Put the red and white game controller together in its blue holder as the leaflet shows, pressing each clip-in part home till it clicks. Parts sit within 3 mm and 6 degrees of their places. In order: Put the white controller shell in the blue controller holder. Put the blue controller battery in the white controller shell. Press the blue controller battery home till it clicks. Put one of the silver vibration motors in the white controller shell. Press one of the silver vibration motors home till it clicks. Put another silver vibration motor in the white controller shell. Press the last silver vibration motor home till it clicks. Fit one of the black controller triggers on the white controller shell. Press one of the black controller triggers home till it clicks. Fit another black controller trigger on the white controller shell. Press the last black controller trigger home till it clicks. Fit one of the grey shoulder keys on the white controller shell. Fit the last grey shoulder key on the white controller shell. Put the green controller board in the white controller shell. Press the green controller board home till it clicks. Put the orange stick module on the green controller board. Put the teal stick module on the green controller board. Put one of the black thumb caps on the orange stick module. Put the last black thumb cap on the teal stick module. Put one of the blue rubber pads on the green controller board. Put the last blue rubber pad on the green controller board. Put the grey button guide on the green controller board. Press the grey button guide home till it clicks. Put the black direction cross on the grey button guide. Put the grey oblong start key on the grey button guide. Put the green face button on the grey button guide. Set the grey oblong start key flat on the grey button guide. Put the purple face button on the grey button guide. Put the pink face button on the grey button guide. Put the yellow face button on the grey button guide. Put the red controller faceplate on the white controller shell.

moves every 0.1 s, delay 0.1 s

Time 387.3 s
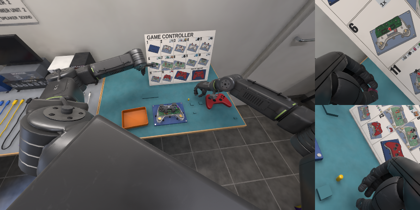C559 R559632346500600499440500580009t512528604i520550605m506550605r492533556l482533550e602570261 L480623376499600501511501401002t513468604i520454605m505452605r492466553l482467549e413572323 E529559

L540497446498500501500e535435531
Re499501501 L542497444e552433531
L546497441e570434528
L549497438499499502500e586437522
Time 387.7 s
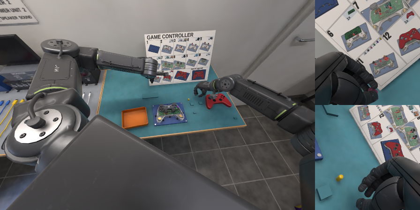C559 R559632346500600499440500580009t512528604i520550605m506550605r492533556l482533550e602570261 L493623360499600500511500401002t513468604i520454605m505452605r492466553l482467549e427551333 E529559

L551497435e597444513
L551498436500499503500e603455502
L549500439e598467493
L544505445e588478486
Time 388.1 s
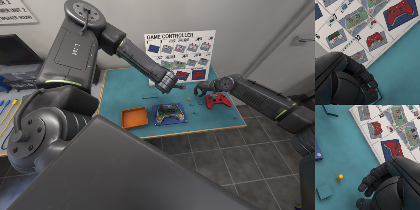C559 R559632346500600500440500580009t512528604i520550605m506550605r492533556l482533550e601570261 L510623340497600500512500401002t513468604i520454605m505452605r492466553l482467549e458536336 E529559

L536510455e575487482
L526514467e555497485
L515515480e534504491
L507513490t501499500i499502500
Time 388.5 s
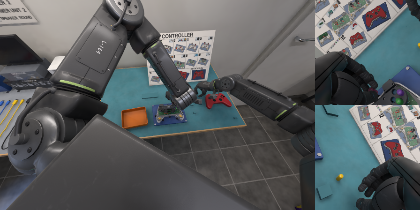C559 R559632346500600500440500580009t512528604i520550605m506550605r492533556l482533550e601570262 L521626326496600500512501401002t513468604i520454605m505452605r492466553l482467549e479533331 E529559

hold
hold
hold
Lt501497499
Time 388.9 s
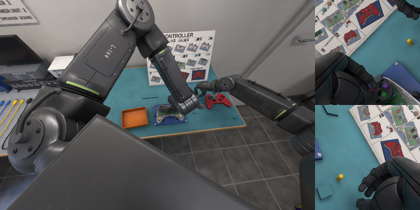C559 R559633346500600500440500580009t512528604i520550605m506550605r492533556l482533550e601570261 L523629324496600500512500401003t513469605i520455606m505452605r492466553l482467549e481535331 E529559

hold
hold
Lt500498500
L499500500
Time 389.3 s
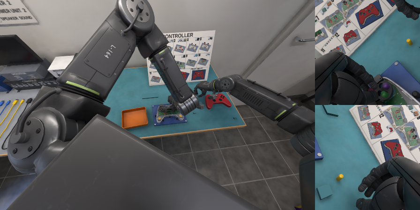C559 R559633346500600500440500580009t512528604i520550605m506550605r492533556l482533550e601570262 L523629324496600500512500401002t513468604i520455606m505452605r492466553l482467549e481535331 E529559

L498500500
hold
hold
hold
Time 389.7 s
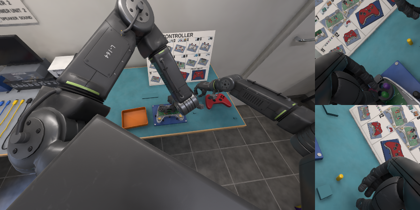C559 R559633346500600500440500580009t512528604i520550605m506550605r492533556l482533550e601570261 L522629325496600500512500401002t513468605i520455606m505452605r492466553l482467549e480535331 E529559

hold
L500501500
L501502500
L501503500
L501504499
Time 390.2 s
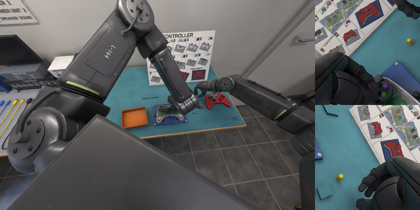C559 R559633346500600500440500580009t512528604i520550605m506550605r492533556l482533550e601570262 L523630325496600500512500401002t513468605i520455606m505452605r492466553l482467549e481535331 E529559

L500504499
L500504499
L499504499
L499503500
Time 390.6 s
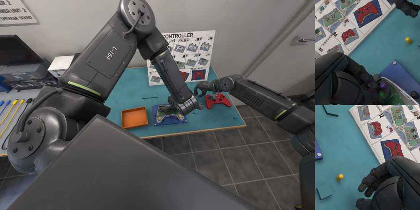C559 R559633346500600500440500580009t512528604i520550605m506550605r492533556l482533550e601570262 L523631325496600500512500401002t513468605i520455606m505452605r492466553l482467549e481537331 E529559

L498502500
L498502500
L499502500
L499502499
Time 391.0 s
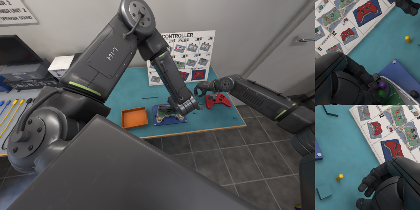C559 R559633346500600500440500580009t512528604i520550605m506550605r492533556l482533550e601570262 L523632325496600500512500401002t513468605i520455606m505452605r492466553l482467549e481537332 E529559

L500503499
L500504499
L500505499
L499505499
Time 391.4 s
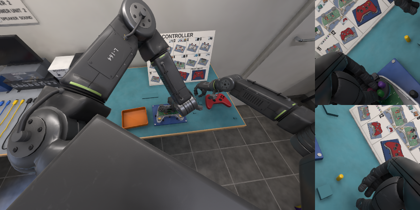C559 R559633346500600500440500580009t512528604i520550605m506550605r492533556l482533550e601570262 L523633325496600500512500401002t512468605i520455605m505452605r492466553l482467549e482538332 E529559

hold
L499499499
hold
hold
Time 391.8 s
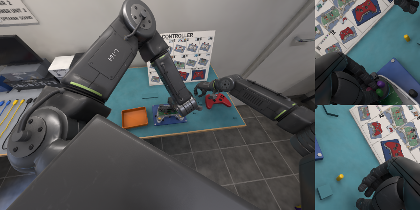C559 R559633346500600500440500580009t512528604i520550605m506550605r492533556l482533550e601570262 L523633325496600500512500401002t512468605i520455605m505452605r492466553l482467549e481538332 E529559

hold
hold
hold
hold
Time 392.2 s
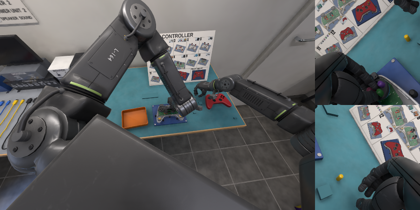C559 R559633346500600500440500580009t512528604i520550605m506550605r492533556l482533550e601570262 L523633325496600500512500401002t512468605i520455605m505452605r492466553l482467549e481538332 E529559

L500498500
L500496499
L501496499
L501498498
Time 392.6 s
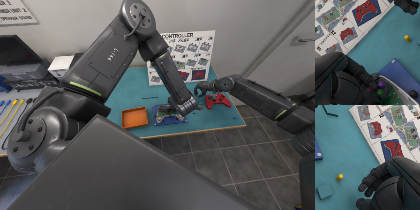C559 R559633346500600500440500580009t512528604i520550605m506550605r492533556l482533550e601570261 L523633325496600500512500401002t512468605i520455605m505452605r492466553l482467549e481538331 E529559

L501499498
hold
L499500499
L499501500
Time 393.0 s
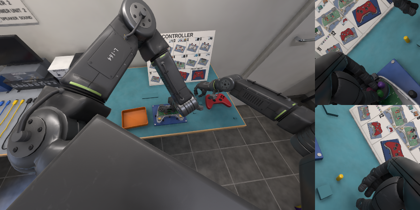C559 R559633346500600500440500580009t512528604i520550605m506550605r492533556l482533550e601570262 L523632325496600500512500401002t512468605i520455605m505452605r492466553l482467549e482538331 E529559

L498502500
L499502500
L499503500
L500503499
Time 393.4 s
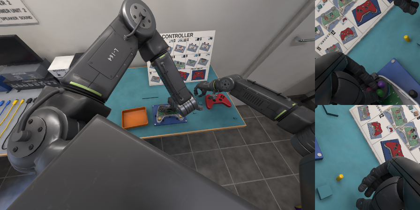C559 R559633346500600500440500580009t512528604i520550605m506550605r492533556l482533550e601570262 L523633325496600500512500401002t512468605i520455605m505452605r492466553l482467549e482538332 E529559

L500503499
L500504499
L500500499
hold
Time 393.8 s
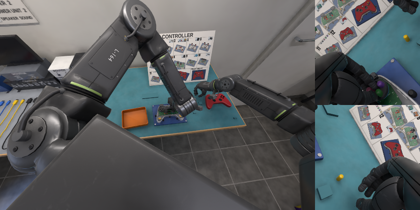C559 R559633346500600500440500580009t512528604i520550605m506550605r492533556l482533550e601570262 L523634325496600500512500401002t512468605i520455605m505451605r492466553l482467549e482539332 E529559

hold
hold
hold
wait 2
Lt502498499m500501500
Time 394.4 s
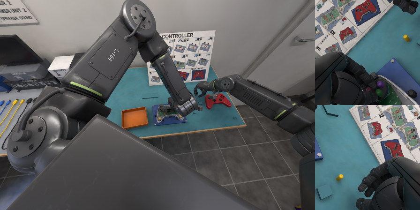C559 R559633346500600500440500580009t512528604i520550605m506550605r492533556l482533550e601570262 L523633325496600500512500401002t512468605i520455605m505451605r492466553l482467549e482539332 E529559

Lt501499500i500500499
L500499499t500501500i500499500m500500499
Lm500499499
Lt500502500i500498500m500498500
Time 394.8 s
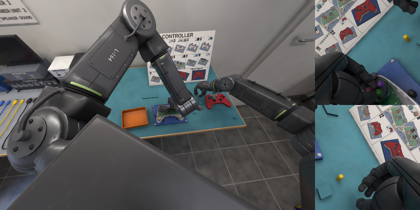C559 R559633346500600500440500580009t512528604i520550605m506550605r492533556l482533550e601570262 L523633325496600500512500401004t511469605i520454605m505451605r492466553l482467549e482539332 E529559

Lt500502500i500498500m500498500
Lt501502500
Lt501502500
Lt501502500m500502500
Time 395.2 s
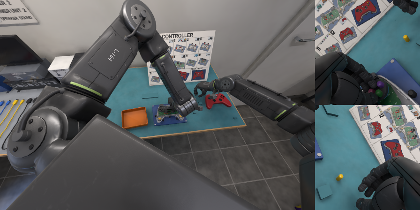C559 R559633346500600500440500580009t512528604i520550605m506550605r492533556l482533550e601570261 L523633325496600500512500401007t511470604i520452605m505449605r492466553l482467549e482539332 E529559

hold
hold
Rt500496500i500505500m500504500 L499499499
L499498499t501502501
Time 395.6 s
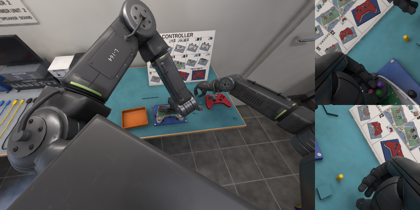C559 R559633346500600500440500580010t512528604i520550605m506551605r492533556l482533550e601570261 L523633325496600500512500401007t511471604i520452605m505451605r492466553l482467549e482539332 E529559

L499496499
L499494499
L499491499
L499489499t500499500
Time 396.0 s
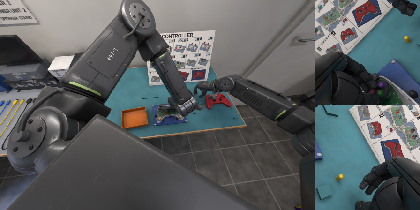C559 R559633346500600500440500580017t512525604i520554605m506554606r492533556l482533550e601570261 L523632325496600500512500401009t512473605i520452605m505451605r492466553l482467549e481537332 E529559

L499487500
R498499499 L498483500i500498500r500500501l500500501e494486499
R492499498 L496474502500503500500t500499499e493470494
R485499497 L491465504500508500500r500500502e488454489
